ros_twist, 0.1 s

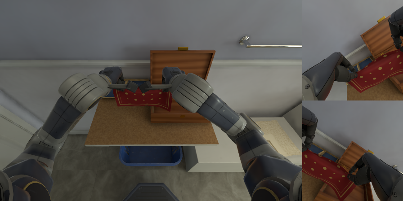R 479 -52 246, 35 10 -93, 94 1 35, 0, tips 15 33 125, 17 47 124, 6 45 63, -10 43 56, -22 42 51. L 479 116 246, 35 -10 -93, -94 -1 -35, 0, tips 14 -36 126, 17 -49 125, 6 -45 63, -10 -43 56, -22 -42 51. Base. Head 0 50. Camera 111 0 597, 64 0 -77, 0 -100 0

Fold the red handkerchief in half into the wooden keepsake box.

right_twist: {linear: {x: 0.032, y: -0.240, z: 0.001}, angular: {x: 0.01, y: -0.04, z: 0.01}}
right_gripper: {position: 0.000}
right_thumb: {thumb_x: 0.000, thumb_y: 0.000, thumb_z: 0.000}
right_index: {index_x: 0.000, index_y: 0.000, index_z: 0.000}
right_middle: {middle_x: 0.000, middle_y: 0.000, middle_z: 0.000}
right_ring: {ring_x: 0.000, ring_y: 0.000, ring_z: 0.000}
right_little: {little_x: 0.000, little_y: 0.000, little_z: 0.000}
left_twist: {linear: {x: 0.029, y: -0.240, z: -0.003}, angular: {x: 0.00, y: 0.00, z: 0.00}}
left_gripper: {position: 0.000}
left_thumb: {thumb_x: 0.000, thumb_y: 0.000, thumb_z: 0.000}
left_index: {index_x: 0.000, index_y: 0.000, index_z: 0.000}
left_middle: {middle_x: 0.000, middle_y: 0.000, middle_z: 0.000}
left_ring: {ring_x: 0.000, ring_y: 0.000, ring_z: 0.000}
left_little: {little_x: 0.000, little_y: 0.000, little_z: 0.000}
cmd_vel: {linear: {x: 0.000, y: 0.000}, angular: {z: 0.00}}
head: {pan: 0.00, tilt: 0.00}
